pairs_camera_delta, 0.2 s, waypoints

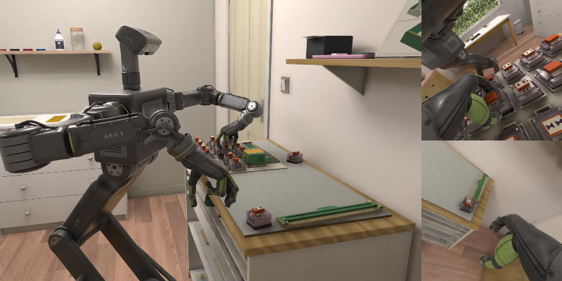R 0 147 800, 1 97 24, 100 -3 6, 67, tips 14 6 125, 24 88 126, 7 88 125, -10 41 66, -21 39 59. L 74 29 1558, -12 94 32, 97 4 25, 47, tips 15 -16 124, 24 -78 125, 6 -77 125, -10 -43 56, -22 -42 51. Base. Camera 1339, -1 -97 -24

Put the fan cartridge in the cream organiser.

R: position x=+0 y=+0 z=+0 rotation rx=+0.1 ry=+0.0 rz=+0.0 grip=+1 thumb thumb_x=+0 thumb_y=+0 thumb_z=+0 index index_x=+0 index_y=+0 index_z=+0 middle middle_x=+0 middle_y=+0 middle_z=+0 ring ring_x=+0 ring_y=+0 ring_z=-1 little little_x=+0 little_y=+0 little_z=+0 | L: position x=+0 y=+0 z=-2 grip=-15 thumb thumb_x=+2 thumb_y=-21 thumb_z=-4 index index_x=-1 index_y=+10 index_z=-1 middle middle_x=+0 middle_y=+11 middle_z=-3 ring ring_x=+0 ring_y=+0 ring_z=+0 little little_x=+0 little_y=+0 little_z=+0 | base forward=+0 left=+0 turn_left=+0.0
